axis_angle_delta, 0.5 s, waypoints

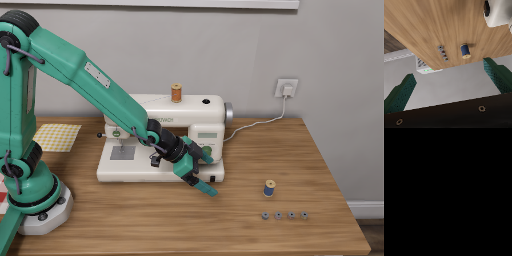R 495 2 153, 72 0 -69, 0 100 0, 110. Camera 407 -572 775, 4 78 -62, 100 -3 3

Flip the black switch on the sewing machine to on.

position: 2.3 1.1 -10.5; rotation: 0.02 0.61 0.79 1.7
